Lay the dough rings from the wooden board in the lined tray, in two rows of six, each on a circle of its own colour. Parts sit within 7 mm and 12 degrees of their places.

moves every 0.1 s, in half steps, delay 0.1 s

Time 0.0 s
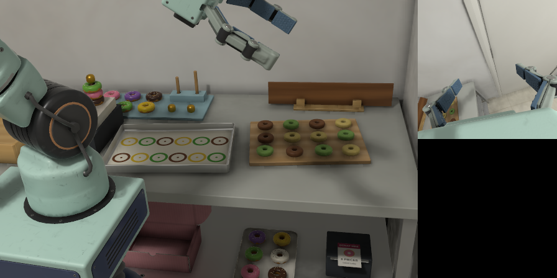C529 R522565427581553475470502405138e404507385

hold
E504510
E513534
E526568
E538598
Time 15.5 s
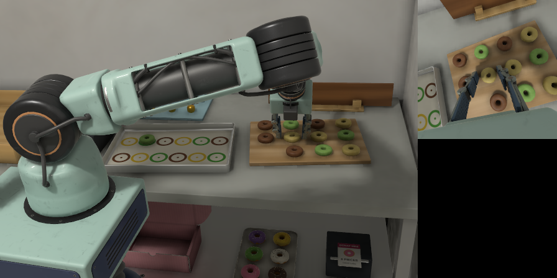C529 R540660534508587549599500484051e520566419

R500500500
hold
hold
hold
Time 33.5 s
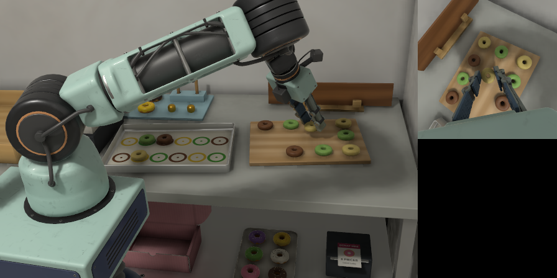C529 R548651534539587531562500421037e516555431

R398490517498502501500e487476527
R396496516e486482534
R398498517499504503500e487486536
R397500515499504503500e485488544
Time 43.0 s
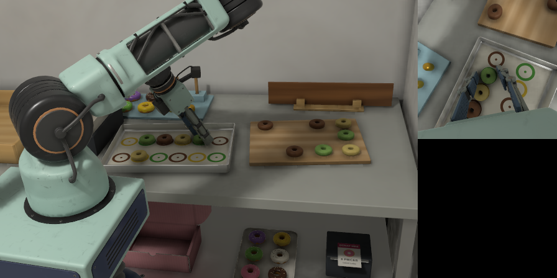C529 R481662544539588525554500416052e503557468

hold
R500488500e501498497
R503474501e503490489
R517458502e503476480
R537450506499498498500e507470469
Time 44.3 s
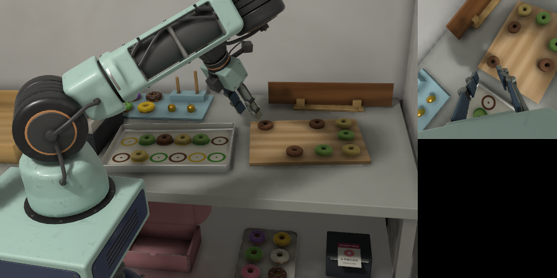C529 R518651552536587532567500425052e512556450

R538514507501492497500e508516494
R521514505
R508508503
R503502501502500499500
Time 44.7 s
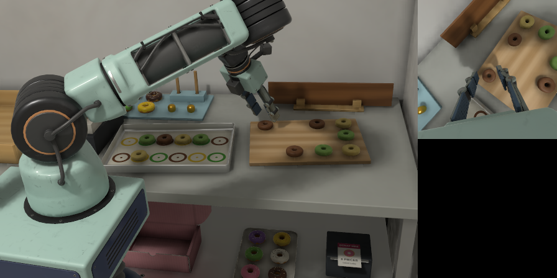C529 R525655553536587534570500428052e513559449

hold
hold
R497512499
R495524498
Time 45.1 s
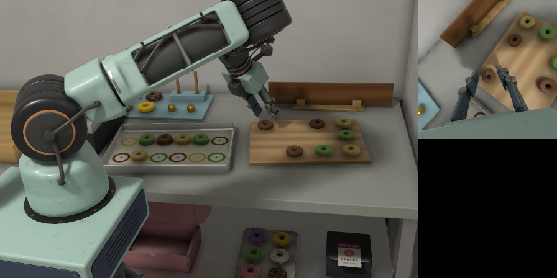C529 R525655553536586535570500428052e513559449

R496528500
R498520501
R500512500
hold
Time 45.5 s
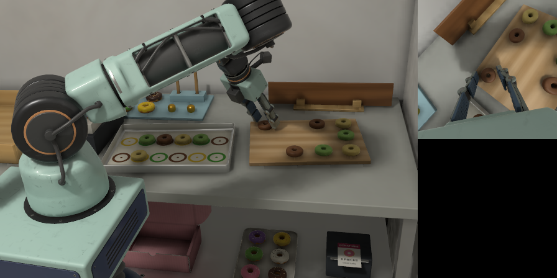C529 R524660553536587535570500428052e514561450

hold
R500498500500500500485
hold
hold
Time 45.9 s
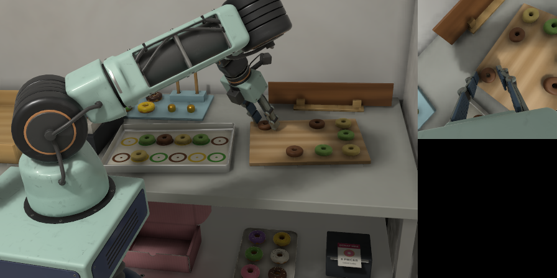C529 R524660553536586535570500428045e514561450

hold
hold
hold
hold
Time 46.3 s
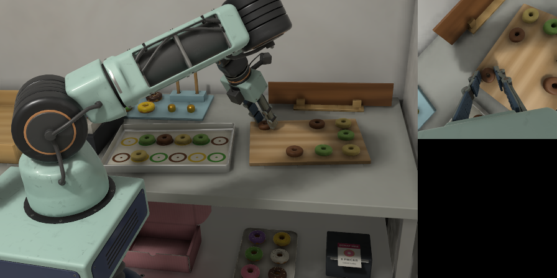C529 R524660553536586535570500428038e514561450

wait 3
R500494500
R500486500e502498495
R497472499500504500500
R489466497498508501500
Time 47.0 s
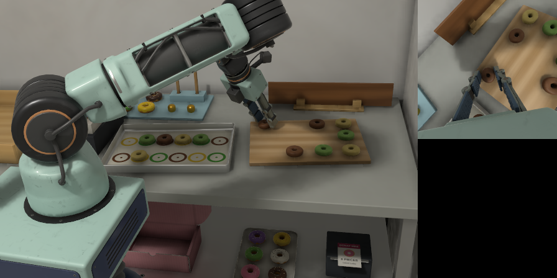C529 R524658553536587535570500428038e514560449

R469466492498518501500
R446474483499528503500e483476520
R434484478498534501500e480482531
R429492476498536501500e477486539
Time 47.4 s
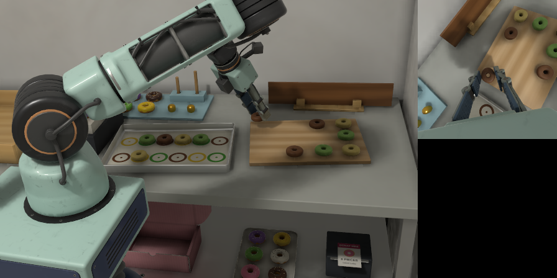C529 R516651550540587529557501418038e510555453

R425500478498536501500e476490544
R430506478499534503500e475498547
R441512481498534501500e477504546
R449516484498536501500e478512545
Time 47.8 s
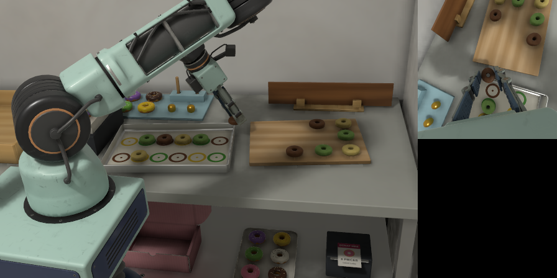C529 R501651545545587517534501406038e505554463

R460520489497534504500
R472520490497532504500
R483514493498526501500
R491510496500516500500
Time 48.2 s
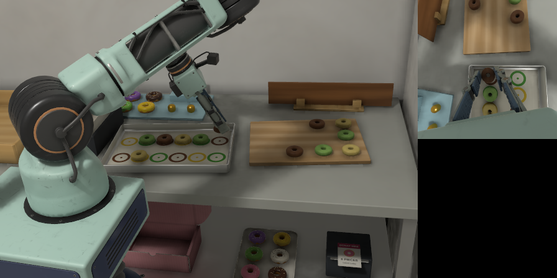C529 R493655543547588505510500400038e501557471

R496506497500508500500
hold
hold
hold
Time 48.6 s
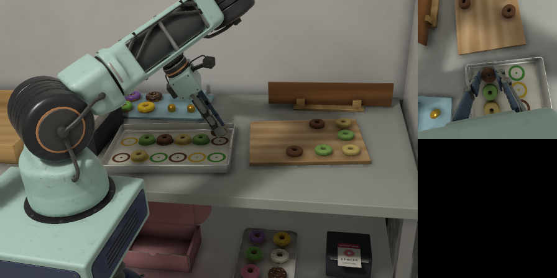C529 R492656542547588502504500400038e500557472

R500514500
R498528501
R498532501e504524507
R500524500500500500514
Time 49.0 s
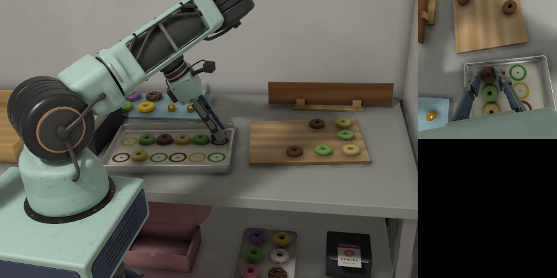C529 R492661542547588502505500400038e501560473

R500514500
hold
hold
hold
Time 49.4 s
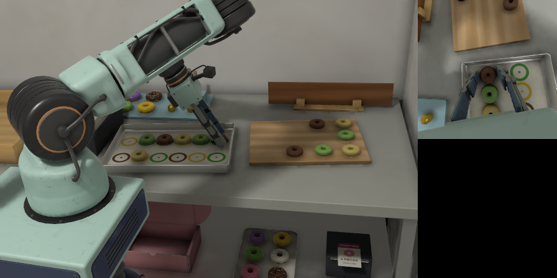C529 R492663542547588502505500400052e501562474

hold
R500486500
R504472498
R517456493500498500500
R535448484500494500500e518466457
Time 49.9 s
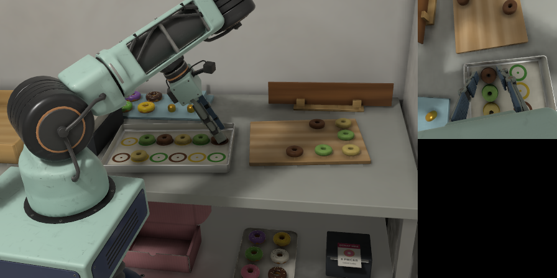C529 R494657542547588502505500400052e501558471

R564454471500488500500e532468431
R587472464500482500500e537470415
R599486460500476500500e538478408
R599494457502474499500e534484406
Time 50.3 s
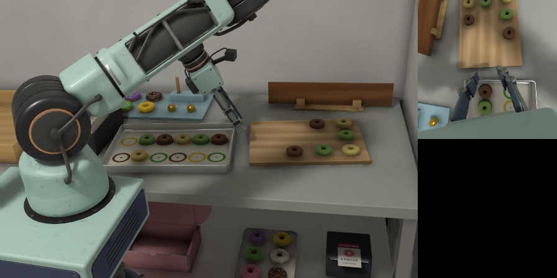C529 R511650535547588509518500402052e508551454

R599498457501474497500e530490406
R599500457501474497500e524494411
R600500459501474497500e519496411
R598502458502474499500e517504415
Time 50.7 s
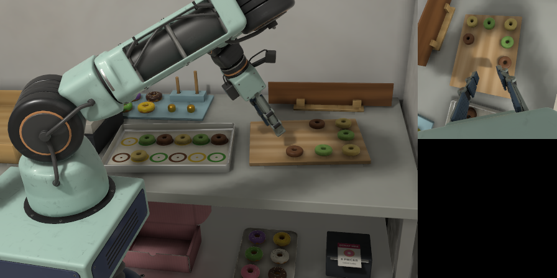C529 R532650526545588518537500407052e514550435

R596504459501472497500e512508419
R587508464501474497500e510512432
R574512468501476497500e508516442
R555516476502478499500e507518453
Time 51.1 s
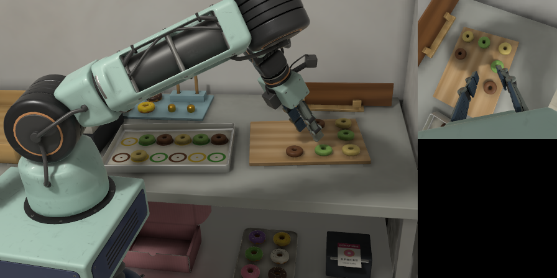C529 R551652518541587527554500416052e516553420

R536518483502482499500
R522514491501488497500
R508508498
hold
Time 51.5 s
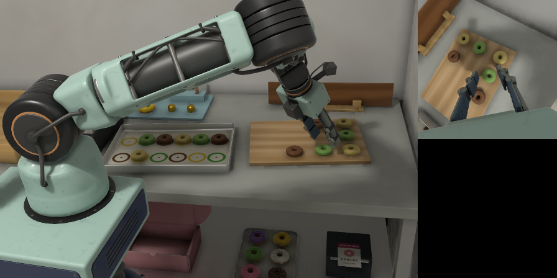C529 R557655516539587531562500422052e517555415

R500500500
hold
R499502498
R498514501
R496524502
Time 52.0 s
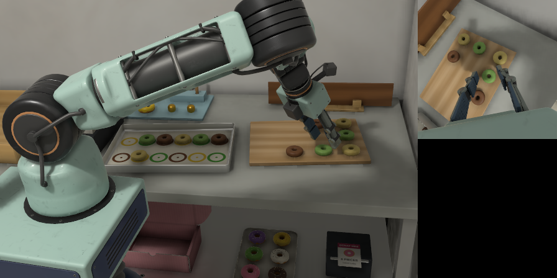C529 R557656516539586531562500422052e517556415

R498526501
R500520500
R500512500
hold
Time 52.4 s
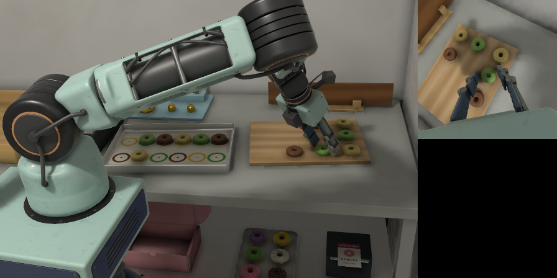C529 R556660516539586531562500422052e518558417

hold
R500500500500500500485
hold
hold
hold
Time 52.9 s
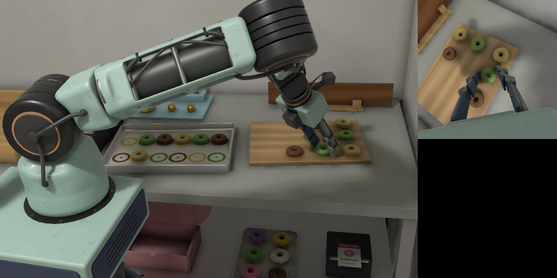C529 R556660516539586531562500422042e518558417

hold
hold
hold
hold
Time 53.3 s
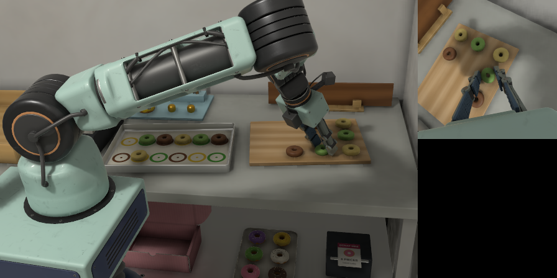C529 R556660516539586531562500422038e518558417

hold
hold
R500488500e499498494
R497474499e496488493
R480458501e490472494
